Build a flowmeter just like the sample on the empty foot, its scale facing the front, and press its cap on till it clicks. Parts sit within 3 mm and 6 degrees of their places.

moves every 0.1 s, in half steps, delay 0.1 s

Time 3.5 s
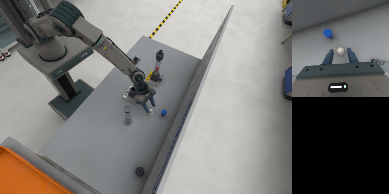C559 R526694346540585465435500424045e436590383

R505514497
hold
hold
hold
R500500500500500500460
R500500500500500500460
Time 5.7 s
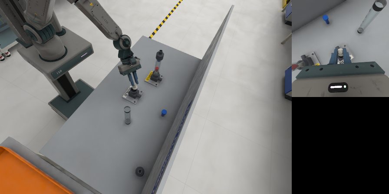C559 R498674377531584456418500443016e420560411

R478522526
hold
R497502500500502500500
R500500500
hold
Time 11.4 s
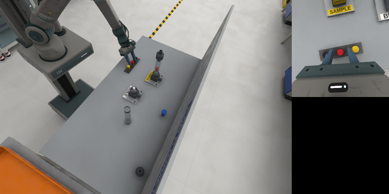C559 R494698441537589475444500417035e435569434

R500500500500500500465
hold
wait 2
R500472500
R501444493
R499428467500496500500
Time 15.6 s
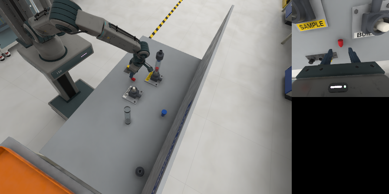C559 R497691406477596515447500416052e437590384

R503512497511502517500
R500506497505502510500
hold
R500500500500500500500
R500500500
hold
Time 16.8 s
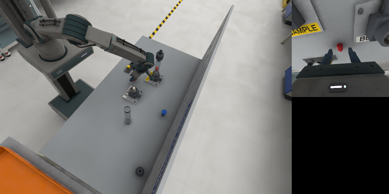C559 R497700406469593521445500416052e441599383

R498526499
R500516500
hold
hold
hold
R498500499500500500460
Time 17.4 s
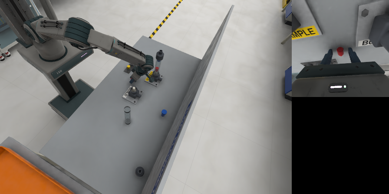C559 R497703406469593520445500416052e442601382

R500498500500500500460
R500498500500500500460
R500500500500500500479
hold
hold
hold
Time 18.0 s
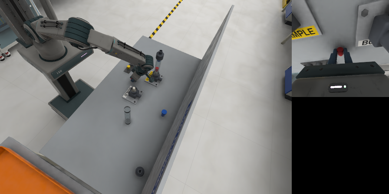C559 R497703406469593520445500416021e442601382

hold
R500478500495502493500
R500454497490504487500
R499444492486504480500
R502450486482506475500
R503462484479506472500
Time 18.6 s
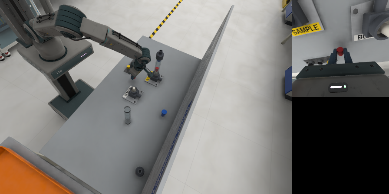C559 R497693405483598512442500418021e435587385

R503474484478506473500
R506480481477506475500
R507480480476506472500
R505478478476506472500
R504476480476508472500
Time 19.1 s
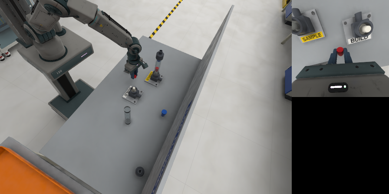C559 R498687400509599491437498422021e427572395

R505476478478508473500
R505474478478506473500
R504476477476506472500
R502478479475506474500
R501480480477506475500
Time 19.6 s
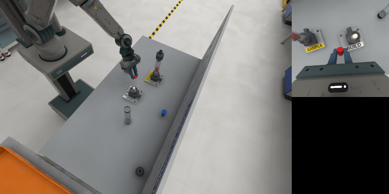C559 R500681394532590469432499426021e424562413

R502482479477506475500
R501484477478506476500
R501486477478506479500
R499488476478508479500
R499492476478506479500
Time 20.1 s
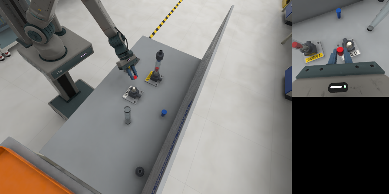C559 R500677388547573450428499431021e425560425

R499492476478506479500
R501494477478506479500
R498494477479506482500
R498494480479506482500
R497496482480504480500
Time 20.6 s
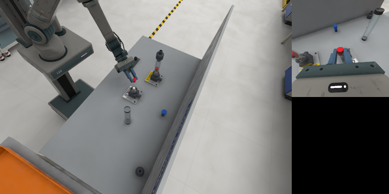C559 R499675382555552435424499435021e430565424

R499498483483504483500
R497502479486504488500
R495508478488502492500
R496506483492502494500
hold
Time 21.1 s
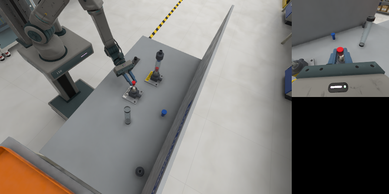C559 R499676377559538428423500437021e436571423

R500500500
R500500500
hold
hold
R503508497
R505518494
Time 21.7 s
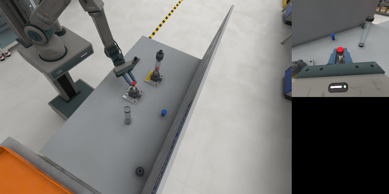C559 R499676377559537428422500437021e437571423

R502520494
R500514497
hold
R500504500
hold
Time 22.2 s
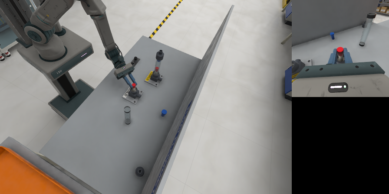C559 R499679376559537428422501437021e439574422

hold
R500504500502500501519
hold
hold
hold
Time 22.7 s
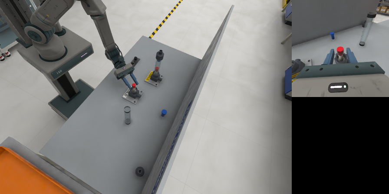C559 R499680376559538428422500437040e439574422

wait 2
R502474494500500500522
R502452488500502500500
R500458482507514501500
R500478479514528502500
R502486473518534500500
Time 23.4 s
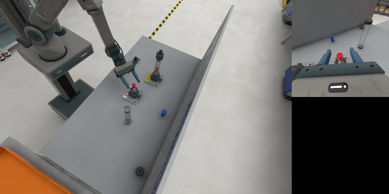C559 R500672373553540426418502443062e434568423

R503484469518536500500
R501482464518536500500
R503484466518536500500
R503484469518536500500
R503486471520536498500
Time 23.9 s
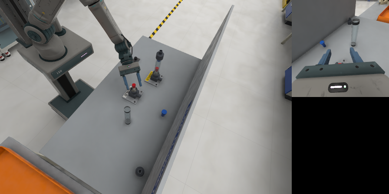C559 R500668364527554420404510474062e432567420

R502486470520536498500
R501484467520536501500
R501484467520536501500
R503484469518536500500
R503484471518536500500
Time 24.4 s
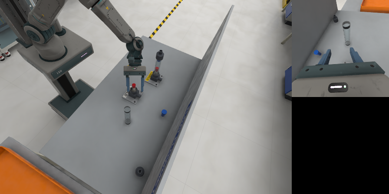C559 R501664356501568427401511510062e434570412

R503482471518536500500
R503484471518534500500
R503484471518534500500
R504486477518536500500
R501490480518536500500
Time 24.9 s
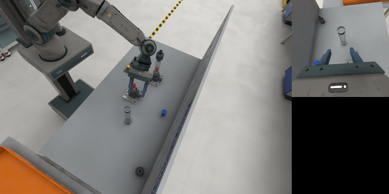C559 R502659348479580444410507543062e438579402

R501496480518534500500
R500504479516528500500
R498520477508516499500
R495532478
R497524485
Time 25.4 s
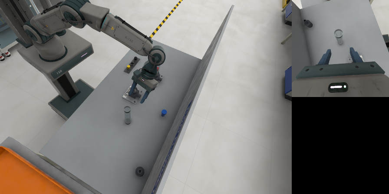C559 R502661342467586461423500564062e442589395

R498510493
hold
hold
R489512488
R478526476
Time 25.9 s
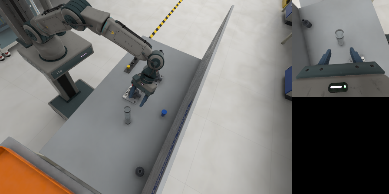C559 R502664341468586461423500564062e442589394

R470532467
R469532466
R472530468
R475528471
R479524475
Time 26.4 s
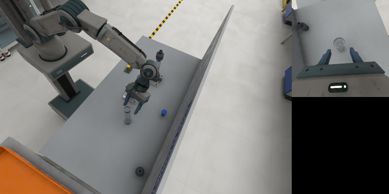C559 R494672332468586461423500564062e439589389

R481518479
R489510488
hold
hold
hold
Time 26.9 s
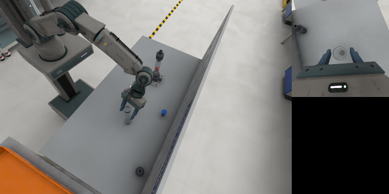C559 R491676329468586461423500564062e439589388

R500500500500502500460
R500500500500502500460
R500500500500500500460
R500500500500498500467
hold
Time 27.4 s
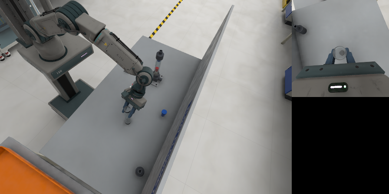C559 R491676329467586461423500564031e439590388

hold
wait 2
R500474500
R499448502500504500500
R495430512500516500500
R491430523500530500500
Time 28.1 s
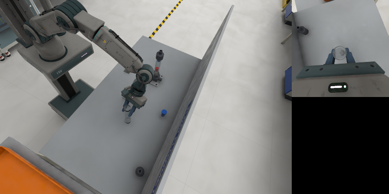C559 R491668329467586462425500566031e437586389

R490440533500548500500
R488454539500564500500
R487462544502572501500
R488464545502574501500
R491474539502574501500
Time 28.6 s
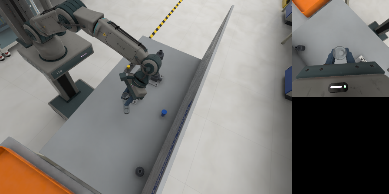C559 R488654339452586484468500595031e440590389

R492484528500574503500
R496490520500574503500
R497492519500574500500
R500492518500572500500
R500490518500572500500
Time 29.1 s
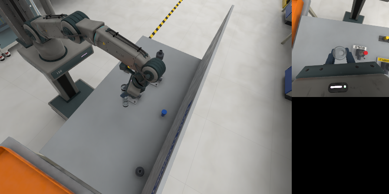C559 R487650346453586518536500593031e441598383

R501490517500572500500
R503490515500574500500
R504490517500574500500
R506490515500572500500
R507488514500572500500
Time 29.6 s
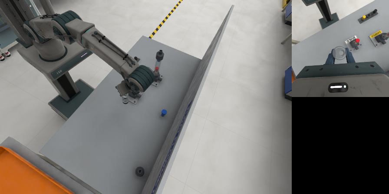C559 R488648351475586544587500549031e433590379

R505490512500572500500
R507490511500572500500
R505490510498572499500
R506490508498572499500
R506490508500572500500
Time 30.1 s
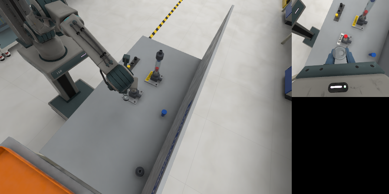C559 R490645354508586550599500484031e421573384

R506492508500572500500
R505494507500572500500
R503492505500572500500
R502494507499570502500
R494494532499552502500
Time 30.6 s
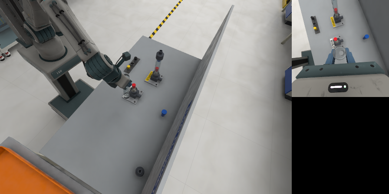C559 R491643356538586534566500425031e412560397

R486494557500532500500
R484498565500516500500
R486502557
R493504533
R498502512
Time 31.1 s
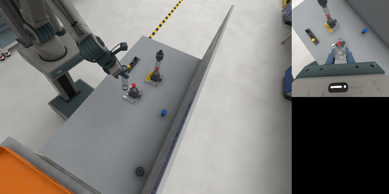C559 R488643370545586524548500412031e404552408

hold
hold
hold
R515502510
R531504519
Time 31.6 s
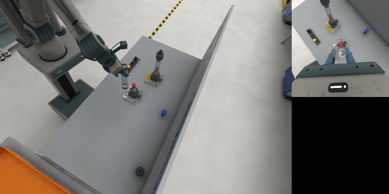C559 R489644371544586525548500412031e405552408

R542506525498500499500
R545504525
R540506521
R531508516
R516510509
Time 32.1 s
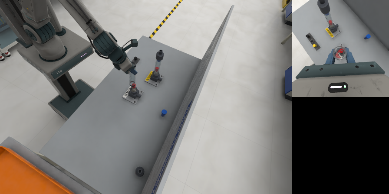C559 R500645377545586524548500412031e410555408

R503514503
R500514500
R500512500
R500508500
hold
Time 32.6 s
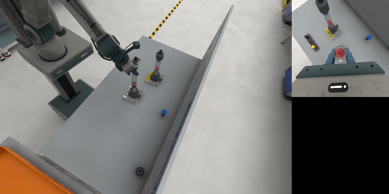C559 R500649377545586524548500412031e412556408

hold
hold
R498514499
R498530499
R500538500
R500536500
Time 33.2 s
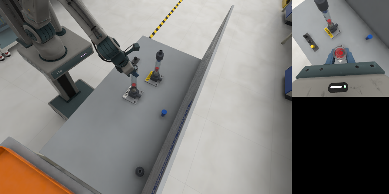C559 R500653377545586524548500412031e413557406

R500530500
R498524499
R498520499
R500516500
R500520500
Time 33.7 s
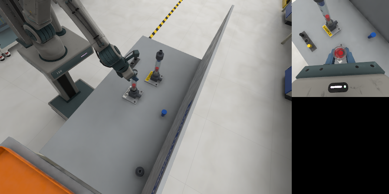C559 R500660377545586524548500412031e416559404

R499524502
R500516500
hold
hold
R500506500499500502519
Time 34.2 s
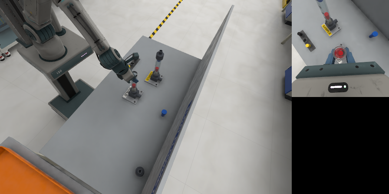C559 R500663377545586524548500412031e417560403

hold
R500502500500500500500
hold
hold
hold
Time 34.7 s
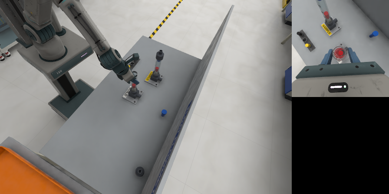C559 R500664377545586524548500412050e417560403

R479500488500500500506
R461500469
R458504444501506498500
R474510423501514498500
R505516410501522498500
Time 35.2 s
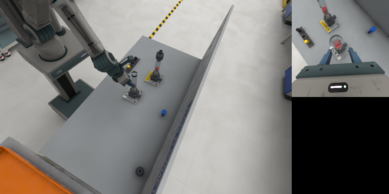C559 R493665368546586523545500411056e414560398

R535518406501528498500
R558520413500530497500
R574520424500530497500
R590518446500530497500
R602518466500528497500
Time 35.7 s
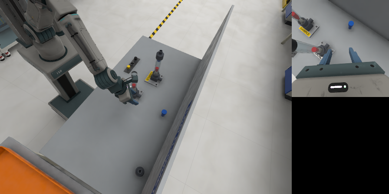C559 R507670345552585511521500402056e426573391

R608516484500526494500
R607516494498526496500
R601522499498524496500
R591532501498520496500
R562540500500512497500
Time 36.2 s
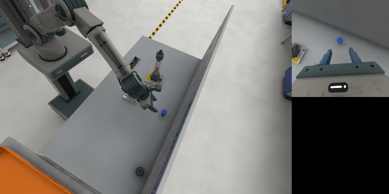C559 R534675342555583499498500400056e443590394

R536540501
R517524501
hold
hold
hold
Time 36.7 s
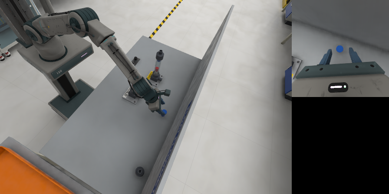C559 R541682342556583497494500400056e446596394

R506514502
R513530503
R517538504
R516536503
R512532502
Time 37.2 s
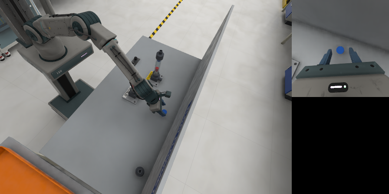C559 R544688343556583497495500400056e449602393

R510526501
R506516500
hold
hold
hold
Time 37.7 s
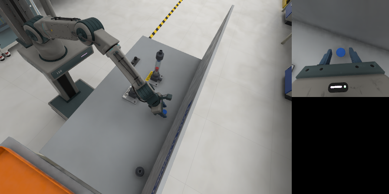C559 R546693343556583497494500400056e450606392

hold
R500498500500500500460
R500498500500500500460
R500500500500500500460
R500500500500500500470
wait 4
R498476499
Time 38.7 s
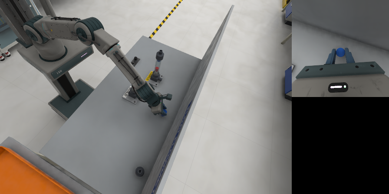C559 R546693343556583497494500400029e450606392

R497450500
R493422505
R485410511
R477404518500502500500
R468406523500504500500
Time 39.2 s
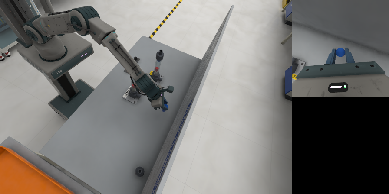C559 R543673345556582496494500400029e445592397

R457412529500512500500
R449418533502518501500
R444422539500518503500
R440428541499516502500
R438430542500516500500
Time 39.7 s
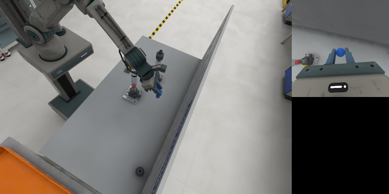C559 R529650354556582489480500402029e433569412

R437430541502516501500
R438432542500516503500
R437434544499516502500
R432442547500518500500
R426456550502518501500
